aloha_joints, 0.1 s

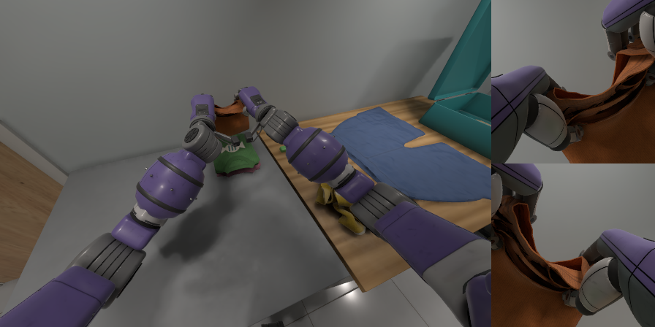R joints 69 29 -39 93 -1 -28 43, 713 -103 995, 76 19 -63, 59 22 78, 6, tips 16 39 123, 21 60 124, 4 60 124, -12 57 122. L joints 68 8 -43 92 -33 -53 54, 695 8 994, 78 3 -63, -63 6 -78, 5, tips 16 -41 123, 21 -60 125, 4 -61 125, -13 -57 122. Torso joints 404. Base. Head -11 47. Camera 174 -16 1284, 67 -14 -73, -20 -98 0
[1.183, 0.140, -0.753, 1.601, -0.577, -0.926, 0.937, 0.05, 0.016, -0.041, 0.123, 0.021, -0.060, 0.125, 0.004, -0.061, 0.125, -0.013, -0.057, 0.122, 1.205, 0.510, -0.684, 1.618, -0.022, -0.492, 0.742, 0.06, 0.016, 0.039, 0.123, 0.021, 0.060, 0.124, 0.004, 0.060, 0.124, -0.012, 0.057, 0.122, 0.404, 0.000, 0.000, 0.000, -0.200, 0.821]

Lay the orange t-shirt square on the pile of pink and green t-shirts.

[1.202, 0.128, -0.746, 1.540, -0.584, -0.887, 0.954, 0.00, 0.016, -0.046, 0.121, 0.021, -0.055, 0.123, 0.004, -0.059, 0.124, -0.013, -0.056, 0.122, 1.236, 0.498, -0.700, 1.550, -0.004, -0.446, 0.733, 0.00, 0.016, 0.045, 0.121, 0.021, 0.055, 0.123, 0.004, 0.058, 0.124, -0.012, 0.056, 0.122, 0.404, 0.000, 0.000, 0.000, -0.197, 0.821]
